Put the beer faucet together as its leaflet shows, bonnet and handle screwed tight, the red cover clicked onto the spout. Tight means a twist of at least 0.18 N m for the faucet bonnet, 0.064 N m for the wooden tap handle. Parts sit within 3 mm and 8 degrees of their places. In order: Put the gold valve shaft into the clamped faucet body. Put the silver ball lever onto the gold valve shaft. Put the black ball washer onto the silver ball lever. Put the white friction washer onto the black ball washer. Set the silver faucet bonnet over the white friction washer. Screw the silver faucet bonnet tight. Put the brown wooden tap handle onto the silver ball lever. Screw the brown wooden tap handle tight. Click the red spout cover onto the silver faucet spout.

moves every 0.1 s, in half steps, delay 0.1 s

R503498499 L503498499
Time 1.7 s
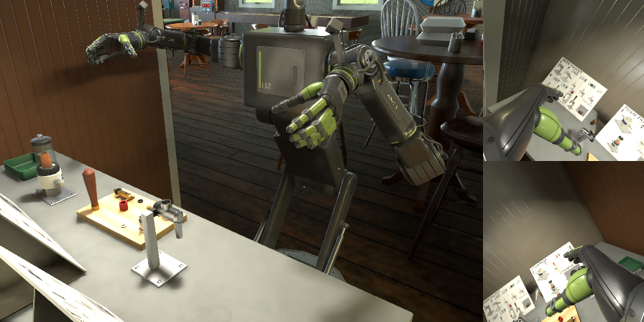C525 R407543531519527406403488477096t515488623i521606624m504606625r487607622l472604602e453552649 L519557420410543487484496599096t515512623i521394624m504394625r487393622l472396602e604598455

R503492499 L503494499
R502480501e500482500 L500480500e498482499
R500466500e500464500 L500466500e501466503
R501464498e500460500 L501464498e503464504
R501474498e500472500 L503476499e503474504
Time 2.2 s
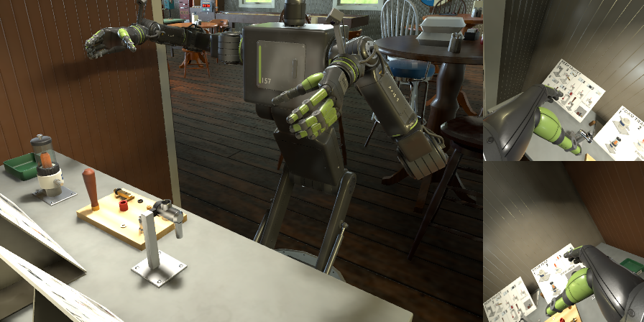C525 R407538531519526406403488477096t515488623i521606624m504606625r487607622l472604602e453549649 L519551420410543487484496599096t515512623i521394624m504394625r487393622l472396602e604593454

R503488499e500488500 L503488499
L502496501
hold
R502496501
hold
B501501500
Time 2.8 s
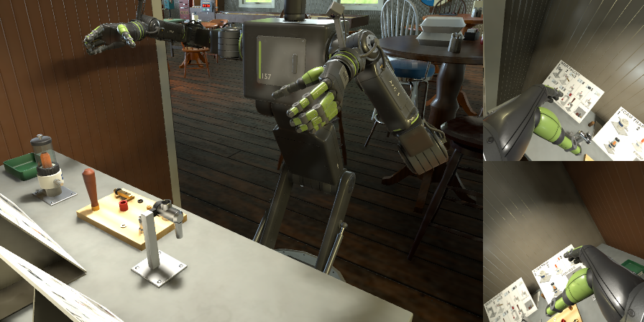C525 R407536531519527406403488477096t515488623i521606624m504606625r487607622l472604602e453545649 L519549420410543487484496599096t515512623i521394624m504394625r487393622l472396602e604590455

B505506501
B513516503
B521527505
B528536507
B534543508
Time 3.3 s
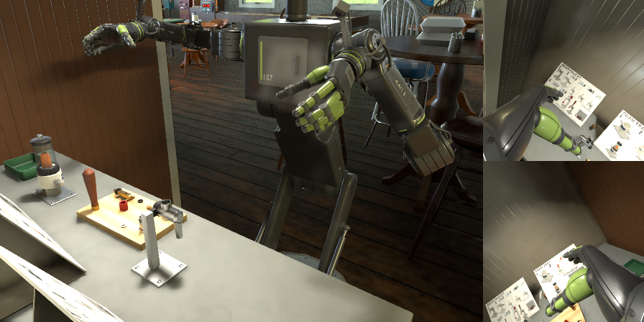C525 R409536524520526406404488476096t515488623i521606624m504606625r487607622l472604602e454545640 L522548414411543486483496599096t515512623i521394624m504394625r487393622l472396602e608590447

B537547508
B537547508
B536545508
B533541508
B527534506
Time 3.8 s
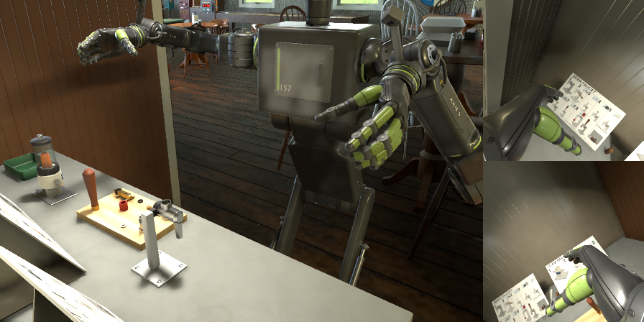C525 R420536487523527406404488473096t515488623i521606624m504606625r487607622l472604602e460545607 L536550381411543484480495598096t515512623i521394624m504394625r487393622l472396602e619590419

B519525505
B511515503
hold
hold
hold
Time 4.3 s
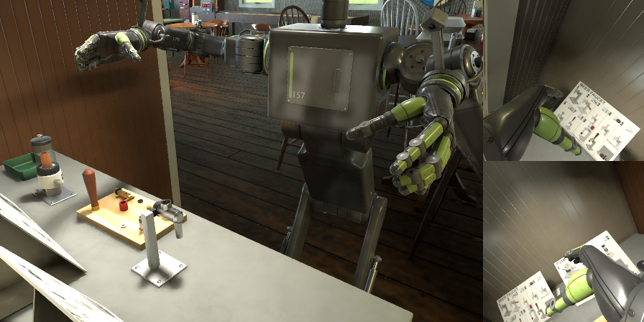C525 R425536470524527407405488471096t515488623i521606624m504606625r487607622l472604602e464545592 L543550366411542483479495598096t515512623i521394624m504394625r487393622l472396602e625590406

hold
hold
hold
hold
hold
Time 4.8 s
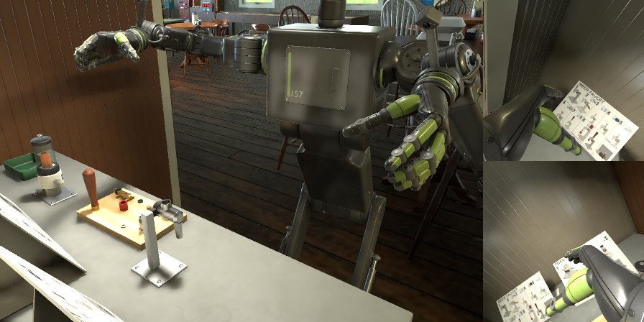C525 R424536472525527407405488472096t515488623i521606624m504606625r487607622l472604602e464545592 L542549367411543483479495598096t515512623i521394624m504394625r487393622l472396602e625590406

hold
hold
hold
Ri498500500m500487500r500495501
Ri496500500m500461491r500472499l501485506
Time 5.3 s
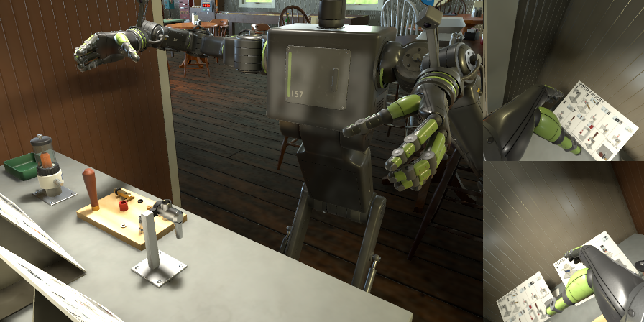C525 R424536472525527407405488472096t515488623i521606624m504606625r487607622l472604602e464545592 L542549367411543483479496598096t515512623i521394624m504394625r487393622l472396602e625590406

Ri495500500m501444468r501440477l505454502
Rm502456454r502443452l507438477
Ri498500500m502479462r506470449l506455454
Rm501495481r502493473l504484459
hold
